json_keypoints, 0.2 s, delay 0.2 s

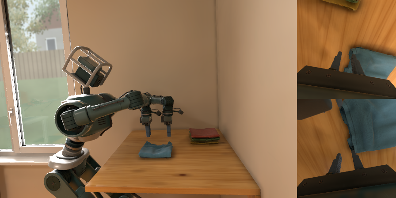R 350 157 75, 4 0 -100, -2 -100 0, 32. L 480 161 74, 0 0 -100, 2 -100 0, 30. Base. Camera 579 -1209 451, -16 98 -11, 99 15 -6
{"right": {"points": [345.3, 156.4, 195.4, 350.7, 182.7, 75.6, 349.9, 130.8, 75.4]}, "left": {"points": [479.6, 161.5, 194.4, 480.6, 136.4, 74.4, 479.6, 186.1, 74.3]}, "base": [0.0, 0.0, 0.000]}

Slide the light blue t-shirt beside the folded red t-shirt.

{"right": {"points": [356.6, 114.7, 195.6, 363.9, 146.5, 75.7, 351.4, 83.4, 75.5]}, "left": {"points": [484.2, 157.5, 196.1, 489.2, 125.8, 76.1, 476.4, 188.6, 76.1]}}
